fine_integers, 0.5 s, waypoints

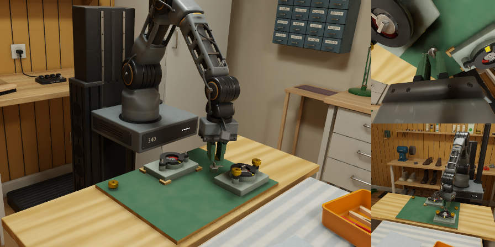R 488 -90 62, 0 0 -100, -54 -84 1, 16. Base. Camera 1050 -854 482, -63 70 -33, 73 68 6
48788,-8983,6152,30102,-8807,-17,1562,0,0,0

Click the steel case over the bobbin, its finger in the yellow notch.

48614,-8959,4171,30153,-8694,7,1562,6,0,1
